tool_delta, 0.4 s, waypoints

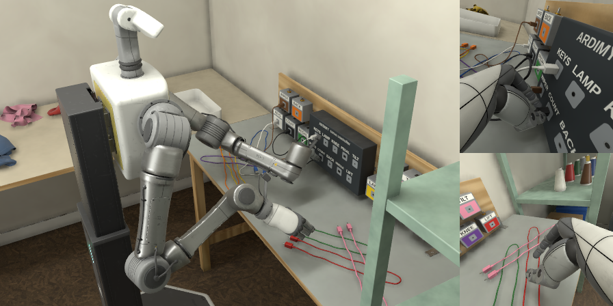R 189 995 1199, 54 71 46, 66 0 -75, 12, tips 15 30 134, 16 71 136, 7 47 80, -11 44 71. L 288 1039 1665, 66 66 37, 51 -2 -86, 2, tips 16 -37 135, 18 -61 136, 7 -49 67, -11 -47 60. Base. Camera 1916, -2 52 86, 100 4 0

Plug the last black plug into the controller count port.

R530517534513498487499t500499500i500500500m500500500r500500500 L501500501500501500507t499506499i500491499m500502510r500503509 B500500500
